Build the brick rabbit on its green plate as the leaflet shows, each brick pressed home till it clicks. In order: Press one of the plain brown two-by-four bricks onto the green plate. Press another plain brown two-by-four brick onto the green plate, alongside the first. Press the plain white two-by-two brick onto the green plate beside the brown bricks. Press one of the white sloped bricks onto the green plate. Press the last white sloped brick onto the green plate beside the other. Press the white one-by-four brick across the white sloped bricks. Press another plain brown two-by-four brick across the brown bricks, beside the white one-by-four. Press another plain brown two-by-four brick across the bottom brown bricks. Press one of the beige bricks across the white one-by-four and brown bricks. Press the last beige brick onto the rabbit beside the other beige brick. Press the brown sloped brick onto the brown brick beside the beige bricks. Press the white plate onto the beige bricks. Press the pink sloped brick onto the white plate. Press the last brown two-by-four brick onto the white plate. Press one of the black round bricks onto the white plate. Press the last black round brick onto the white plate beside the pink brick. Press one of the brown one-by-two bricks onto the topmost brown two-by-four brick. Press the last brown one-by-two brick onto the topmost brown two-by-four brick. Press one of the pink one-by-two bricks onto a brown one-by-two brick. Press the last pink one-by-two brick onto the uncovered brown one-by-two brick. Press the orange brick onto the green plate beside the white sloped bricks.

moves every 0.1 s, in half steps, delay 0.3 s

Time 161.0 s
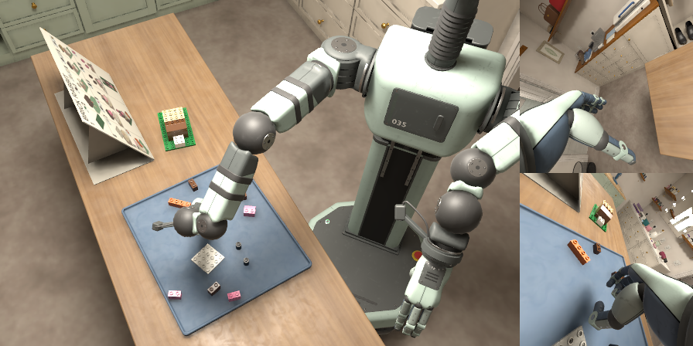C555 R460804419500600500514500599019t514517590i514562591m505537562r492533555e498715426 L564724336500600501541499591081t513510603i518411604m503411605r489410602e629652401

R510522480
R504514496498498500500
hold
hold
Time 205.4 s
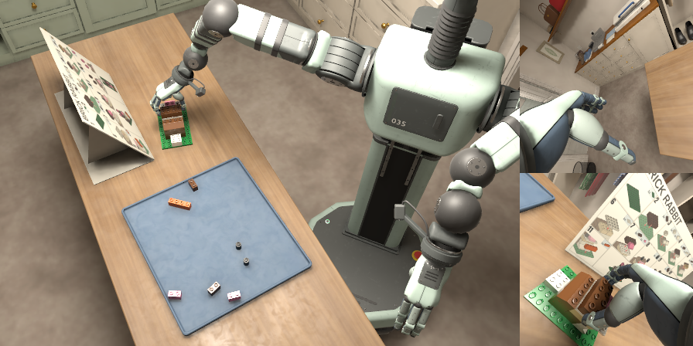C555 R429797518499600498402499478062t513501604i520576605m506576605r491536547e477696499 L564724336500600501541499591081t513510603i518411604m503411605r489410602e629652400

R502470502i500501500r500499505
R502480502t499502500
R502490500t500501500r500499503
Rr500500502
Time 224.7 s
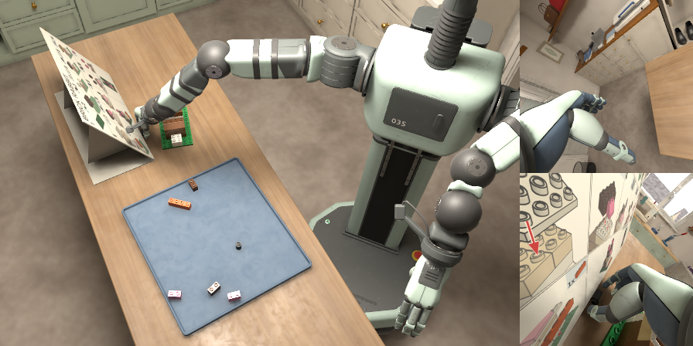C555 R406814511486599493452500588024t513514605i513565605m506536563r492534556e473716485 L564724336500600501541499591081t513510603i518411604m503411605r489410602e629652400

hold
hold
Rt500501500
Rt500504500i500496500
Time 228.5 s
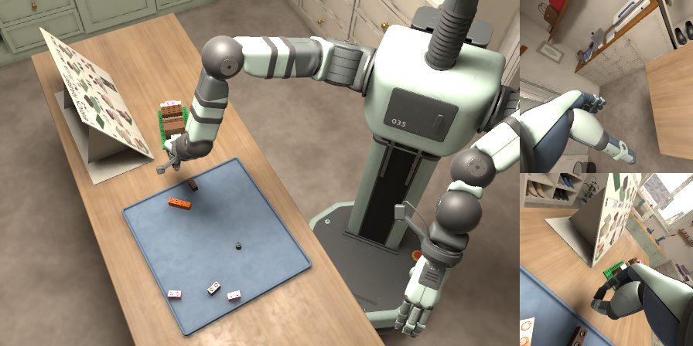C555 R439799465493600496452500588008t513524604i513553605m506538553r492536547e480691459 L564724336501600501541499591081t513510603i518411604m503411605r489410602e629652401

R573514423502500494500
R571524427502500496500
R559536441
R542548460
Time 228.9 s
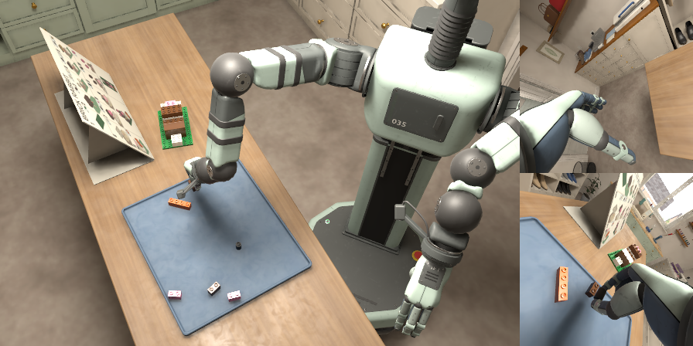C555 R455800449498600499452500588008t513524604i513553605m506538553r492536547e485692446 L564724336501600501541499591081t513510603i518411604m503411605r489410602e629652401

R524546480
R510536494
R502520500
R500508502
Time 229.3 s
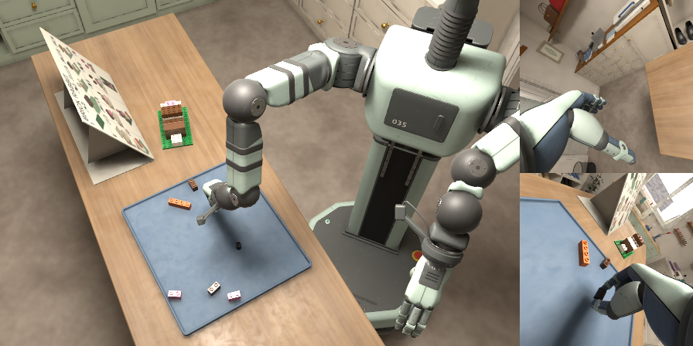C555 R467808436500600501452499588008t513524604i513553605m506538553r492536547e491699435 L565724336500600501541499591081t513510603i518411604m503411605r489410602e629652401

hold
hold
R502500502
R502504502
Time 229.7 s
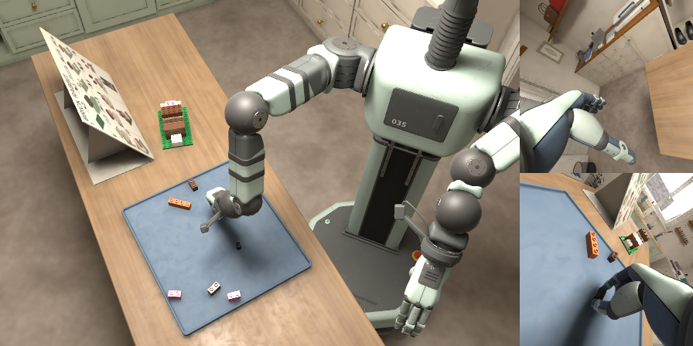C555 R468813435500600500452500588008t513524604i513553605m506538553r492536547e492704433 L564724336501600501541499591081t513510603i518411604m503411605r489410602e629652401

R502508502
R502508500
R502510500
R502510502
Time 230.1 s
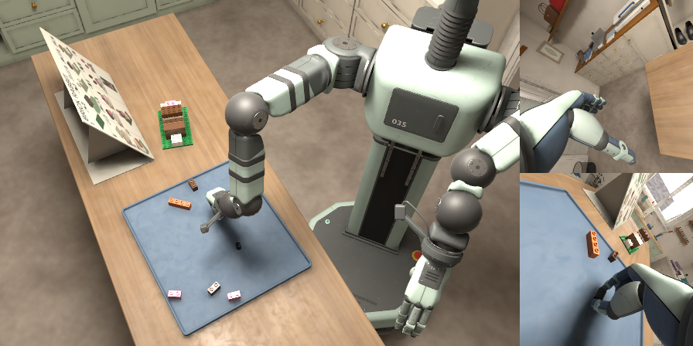C555 R468814435500600500452500588008t513524604i513553605m506538553r492536547e492705433 L564724336500600501541499591081t513510603i518411604m503411605r489410602e629652401

R502496500
hold
hold
hold
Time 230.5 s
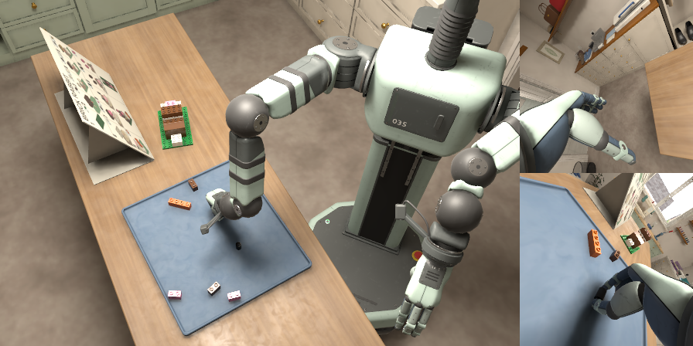C555 R468815435500600500452500588008t513525604i513553605m506538553r492536547e492706432 L565724337500600501541499591081t513510603i518411604m503411605r489410602e629652401

R504498502
hold
Rt502509498i501492498
Rt500502500i500498500
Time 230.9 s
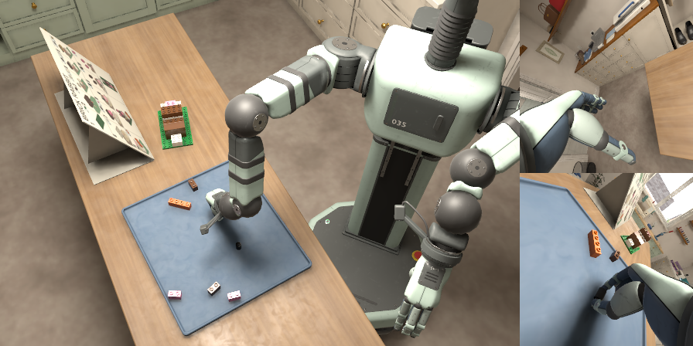C555 R468815435500600500452500588008t513525604i513553605m506538553r492536547e492706432 L564724336501600501541499591081t513510603i518411604m503411605r489410602e629652401

Rt499500500i500501500
Rt499499500
Ri500501500
Rt500499500i500501500
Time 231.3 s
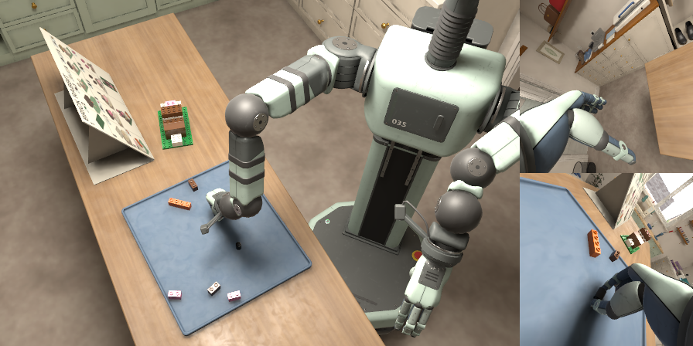C555 R468815435500600500452500588009t514524605i513553605m506538553r492536547e492706432 L564724336500600501541499591081t513510603i518411604m503411605r489410602e629652401

Rt500496500i500504500
Rt500493500i500508500m500499504r500499503
Ri500508500m500499506r500499504
Ri500505500m500498506r500500505
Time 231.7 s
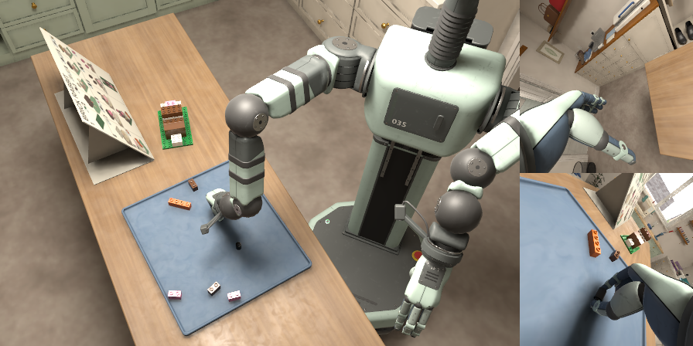C555 R468815435500600500452500588011t513522605i513555605m506538553r492536547e492706432 L564724336500600501541499591081t513510603i518411604m503411605r489410602e629652401

Rt500499500i500501500m500500505r500499505
Rm499500504r500499504
Rr500499503
hold
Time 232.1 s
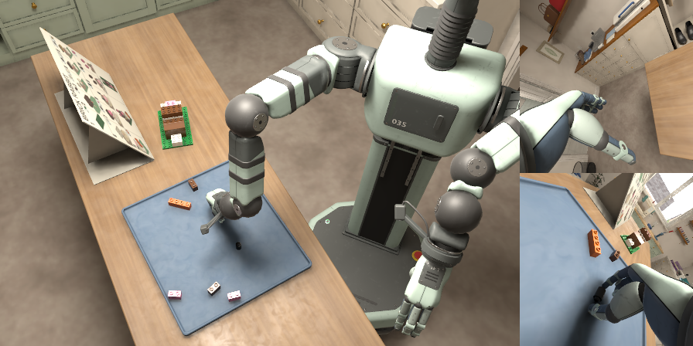C555 R468815435500600500452500588021t513516605i513563605m506536558r492535551e492706432 L564724336500600501541499591081t513510603i518411604m503411605r489410602e629652401

Rr500500501
hold
R502496502
R502490502
R502480502
R502472500
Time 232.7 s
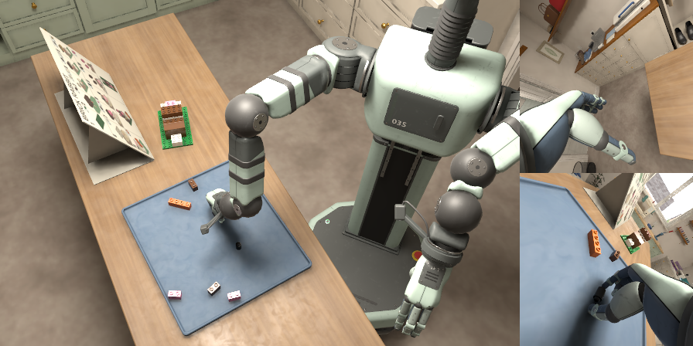C555 R468815435500600500452500588020t513516605i513563605m505536562r492534555e492706432 L564724336500600501541499591081t513510603i518411604m503411605r489410602e629652401

R502468500
R502474500
R502482502
hold
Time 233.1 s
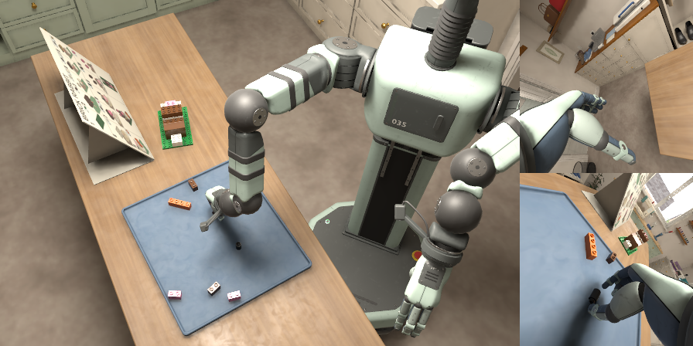C555 R468811435500600500452500588020t513516605i513563605m505536562r492534555e492703433 L564724336500600501541499591081t513510603i518411604m503411605r489410602e629652401

hold
hold
hold
hold
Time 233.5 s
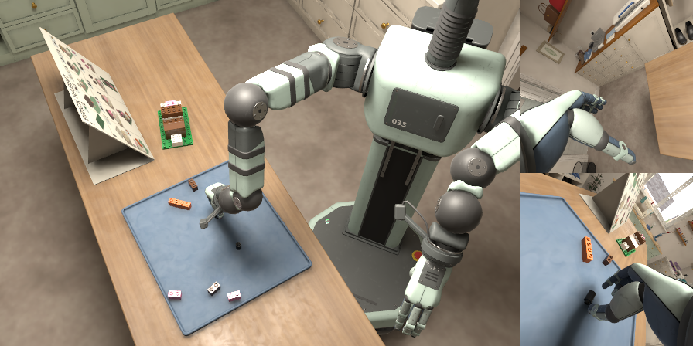C555 R468808435500600500452500588020t513516605i513563605m505536562r492534555e492699434 L564724336500600501541499591081t513510603i518411604m503411605r489410602e629652401

hold
R504494500500498502500t500501500i500499500
R504492500502492502500
R504492498508482504500
R504492496512474506500
R506494496514470506500
R506494496516468506500
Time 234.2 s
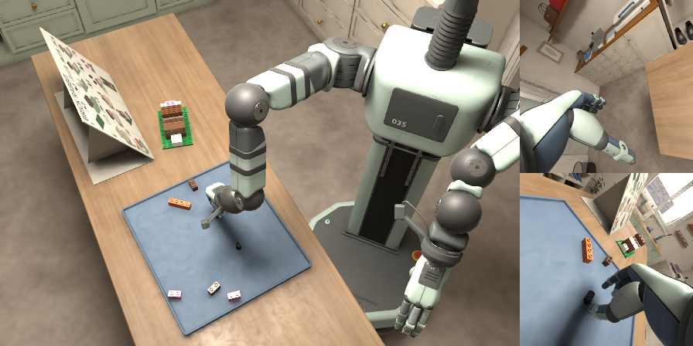C555 R468807435499600501449498586020t513517605i513562605m505536562r492534555e492699434 L564724336500600501541499591081t513510603i518411604m503411605r489410602e629652401

R506494496516466504500
R506494494516466504500
R504496494516466504500
R504496494518466502500
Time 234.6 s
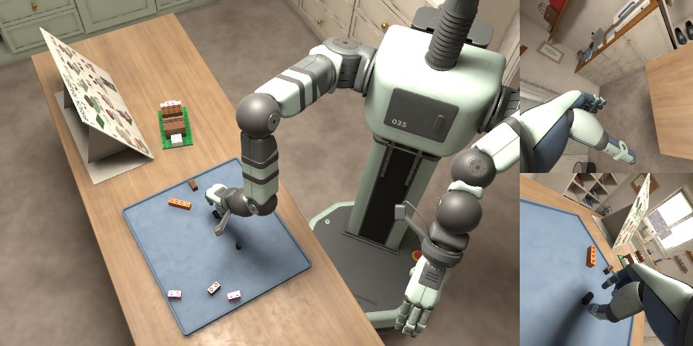C555 R469806434493599511431487571019t513517605i513562605m505536562r492534555e498700428 L564724336500600501541499591081t513510603i518411604m503411605r489410602e629652401

R506496494520466502500
R506496494518468502500
R506496494518468500500
R506496494520468498500
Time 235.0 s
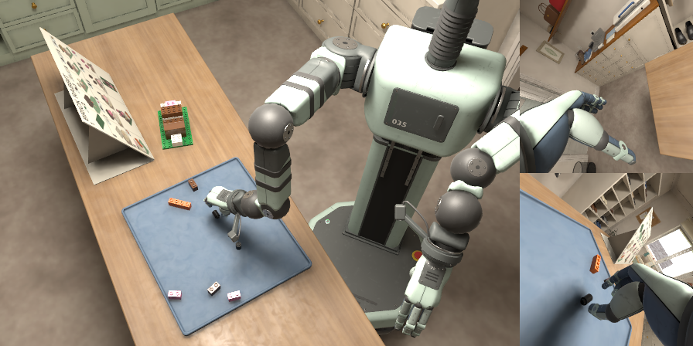C555 R469806433488597521416478550019t513517605i513562605m505536562r492534555e504702422 L564724336500600501541499591081t513510603i518411604m503411605r489410602e629652401

R506498494522468498500
R506498494520468498500
R506498494520468496500
R504500494522468496500
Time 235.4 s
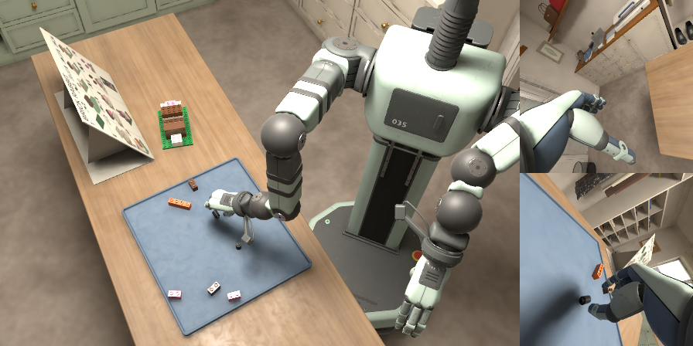C555 R470805432482593531407473526019t513517605i513562605m505536562r492534555e511704418 L564724336500600501541499591081t513510603i518411604m503411605r489410602e629652401

R504502496522470494500
R506502496522470494500
R504504496524470494500
R504506496524472492500
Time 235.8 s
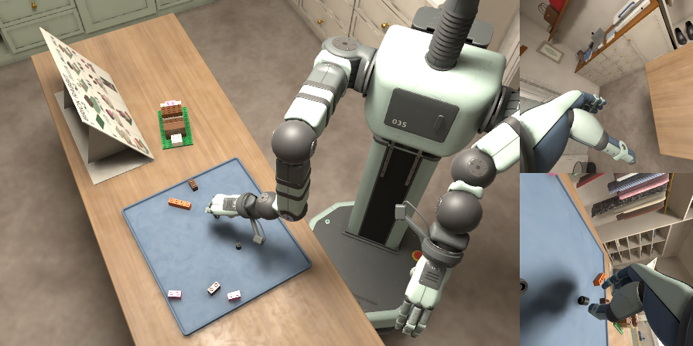C555 R471805430475588541404473499019t513517605i513562605m505536562r492534555e516706415 L565724336500600501541499591081t513510603i518411604m503411605r489410602e629652401

R504506496524472492500
R504506498524474492500
R502506500524474490500
R502506498524474490500
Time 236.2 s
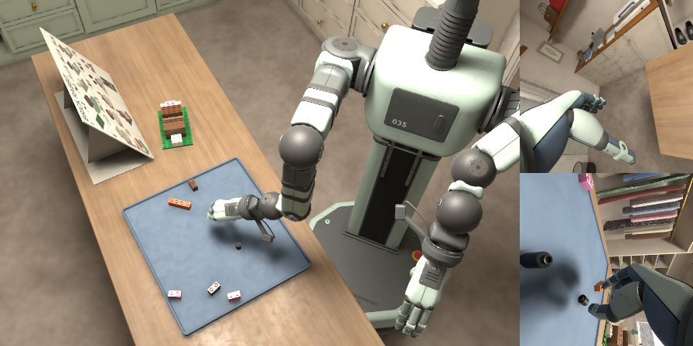C555 R471806430470582550405481475019t513517605i513562605m505536562r492534555e520708413 L565724336500600501541499591081t513510603i518411604m503411605r489410602e629652401

R502504500522478490500
R502506500516484492500
R502506502510490494500
R502508502506494496500
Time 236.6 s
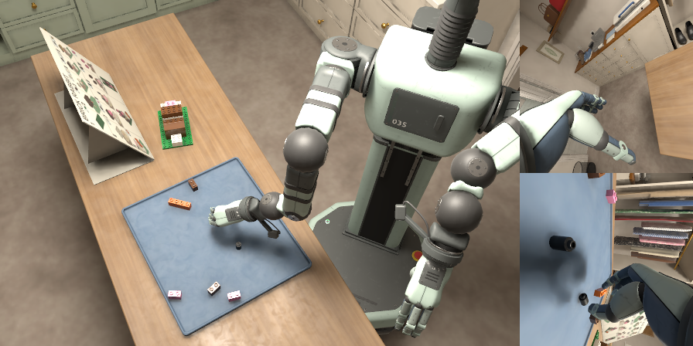C555 R472807429465574558411493455019t513517605i513562605m505536562r492534555e522709412 L565724336500600501541499591081t513510603i518411604m503411605r489410602e629652401

hold
hold
hold
hold
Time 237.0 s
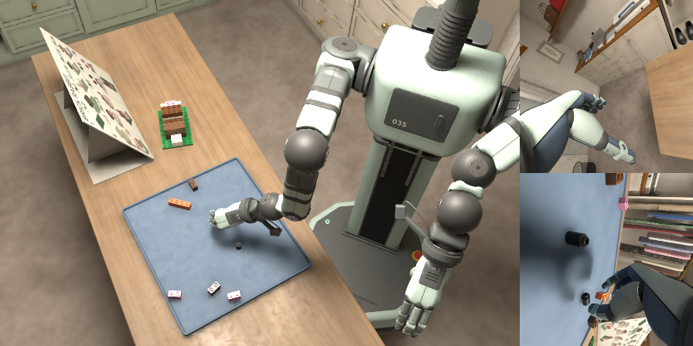C555 R472809429464571560414500449019t513517605i513562605m505536562r492534555e522709412 L565724336500600501541499591081t513510603i518411604m503411605r489410602e629652401

hold
R500500502
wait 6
R500504508500498502500
R498512516
R494522524502498500500
R488526526502498500500
R488522524
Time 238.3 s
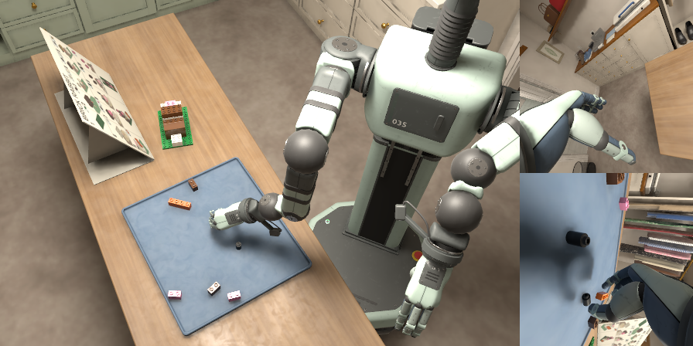C555 R471809430464571560414500448019t513517605i513562605m505536562r492534555e522710412 L565724336500600501541499591081t513510603i518411604m503411605r489410602e629652401

R492514516
R498506508
hold
hold
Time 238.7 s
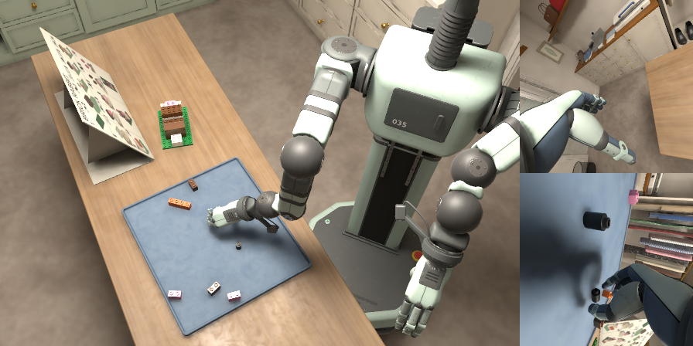C555 R469814434463570561415500447019t513517605i513562605m505536562r492534555e520716412 L564724336500600501541499591081t513510603i518411604m503411605r489410602e629652401

hold
Rt500504500i500497500
Rt500506500i500495500
hold
Rt500505500i500495500
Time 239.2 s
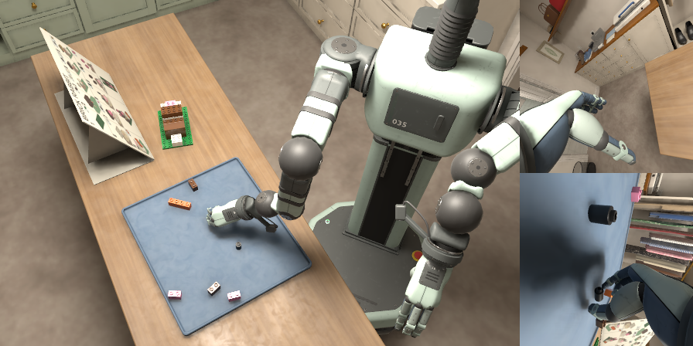C555 R469815435463570560415500447019t513517605i513562605m505536562r492534555e520717413 L565724336500600501541499591081t513510603i518411604m503411605r489410602e629652401

Rt500505500i500495500
Ri500495500
Rt500505500i500495500
Rt500505500i500495500
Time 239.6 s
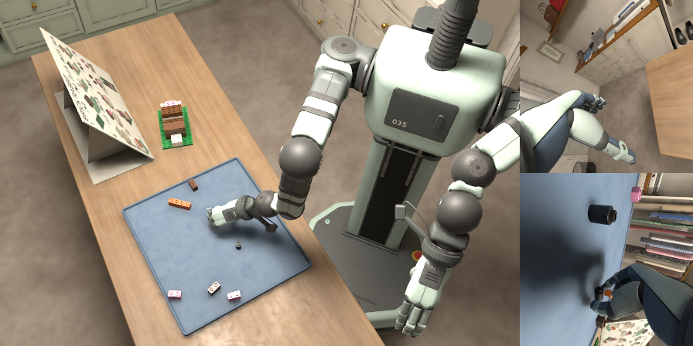C555 R469815435463570560415500447010t513523605i513557605m505536562r492534555e520717413 L565724336500600501541499591081t513510603i518411604m503411605r489410602e629652401

Rt499505500i500494500
Rt500505498i500495498
Rt501511496i502488496m500500498r500500498
Rt502518492i503482492m501500497
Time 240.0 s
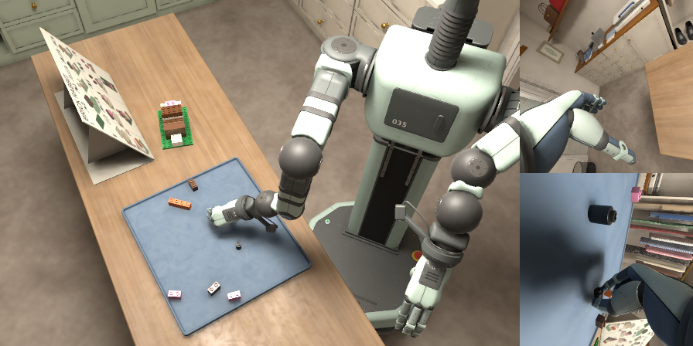C555 R469815435463570560415500447004t513527605i513552606m505536562r492534555e520717413 L565724336500600501541499591081t513510603i518411604m503411605r489410602e629652401

Rt502519493r500500497
Rt502519493i503482493m500500497
Rm500500497r500500498
Rr500500498
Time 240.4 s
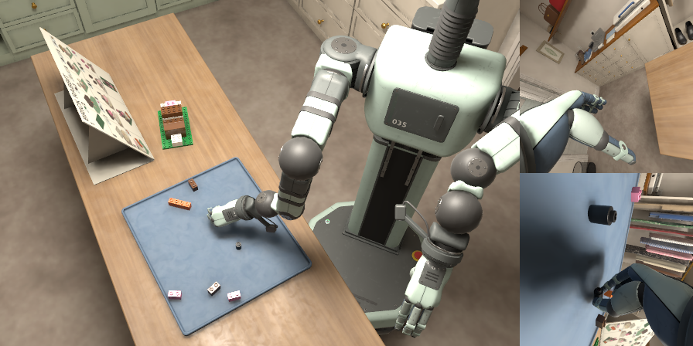C555 R469815435463570560415500447002t513529604i513550605m505536560r492534554e520717413 L565724336500600501541499591081t513510603i518411604m503411605r489410602e629652401

Rm500500497r500500498
R502496502498500500500
R502492502494500498500m500500498r500500498
R500488502488500492500
R500488504480500486500m500501498r500501498
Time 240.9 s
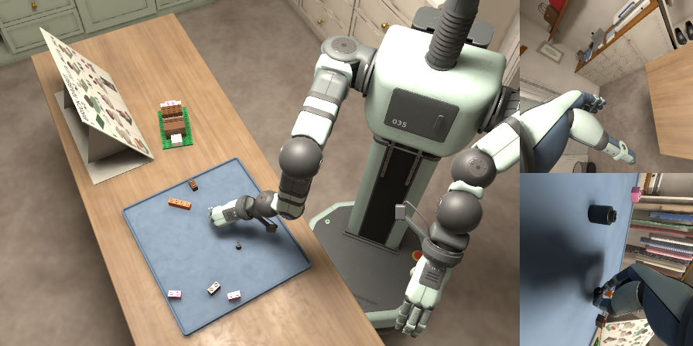C555 R469815435463570560415500447002t512529604i513550605m505536556r492534551e520717413 L565724336500600501541499591081t513510603i518411604m503411605r489410602e629652401

R500490504472500484500
R500492506466500480500
R500492506466500478500
R500490506466500478500r500501499
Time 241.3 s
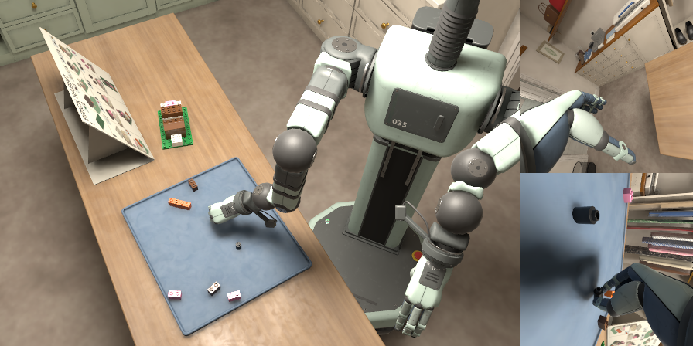C555 R469814435467579552415500447002t512529604i513551605m506537554r492534549e517712414 L565724336500600501541499591081t513510603i518411604m503411605r489410602e629652401

R500492506466500478500
R500492506466500478500
R500492506466500478500
R500494504464502480500
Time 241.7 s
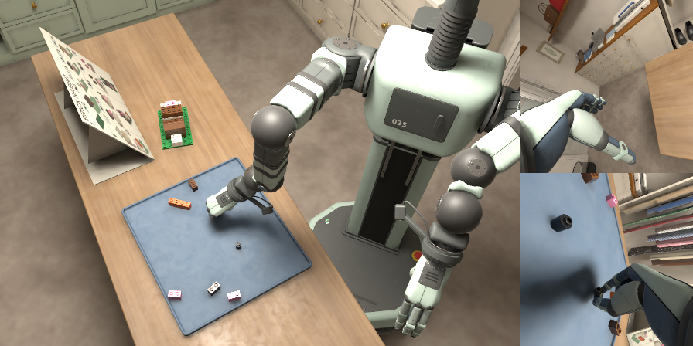C555 R469813435481593531415500447002t512529604i513551605m506538553r492535548e506702421 L564724336500600501541499591081t513510603i518411604m503411605r489410602e629652401

R500496504464502478500
R500496504466500478500
R500498502464500478500
R500502502464500478500
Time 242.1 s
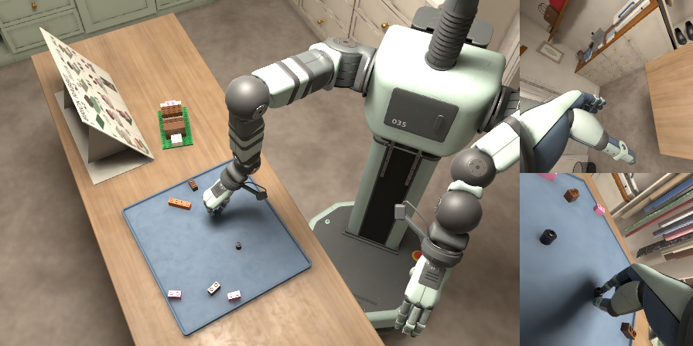C555 R468812436495600508415500447002t512529604i513551605m506538553r492536547e492695435 L564724336500600501541499591081t513510603i518411604m503411605r489410602e629652401

R500504504464500478500
R500504502464500480500
R500504504464500480500
R500504504464500480500
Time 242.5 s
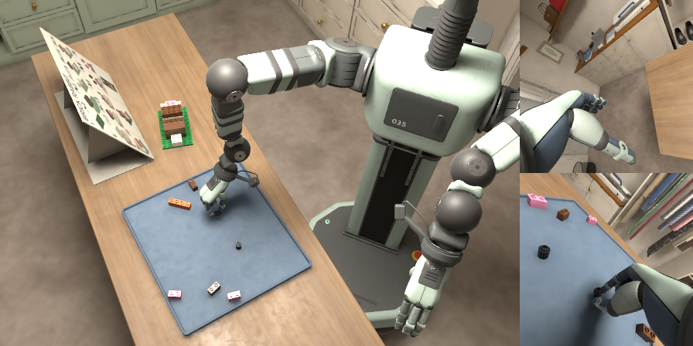C555 R468812436511598483415501447002t512529604i513551605m506538553r492536547e482698450 L564724336500600501541499591081t513510603i518411604m503411605r489410602e629652401

R500506504464500480500
R500506504466500480500
R500506504468500480500
R500504502472500482500
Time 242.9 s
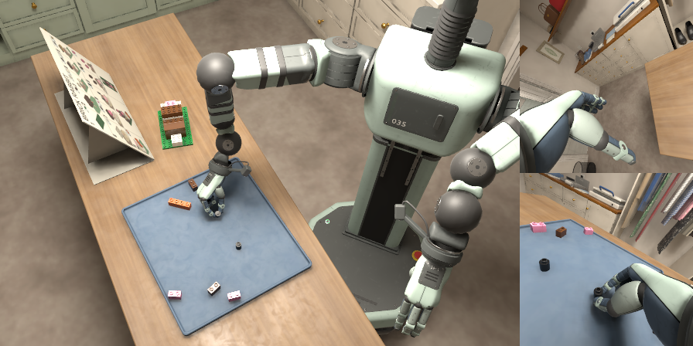C555 R468813435525588460415500447002t512529604i513551605m506538553r492536547e475707465 L564724336500600501541499591081t513510603i518411604m503411605r489410602e629652401

R500504502480500488500
R502506502488500494500
R502508502
hold
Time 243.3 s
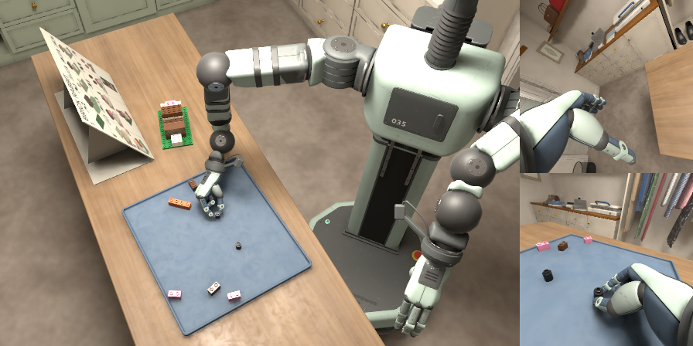C555 R468814435536573442415500447002t512529604i513551605m506538553r492536547e473718478 L564724337500600501541499591081t513510603i518411604m503411605r489410602e629652400

hold
hold
hold
hold
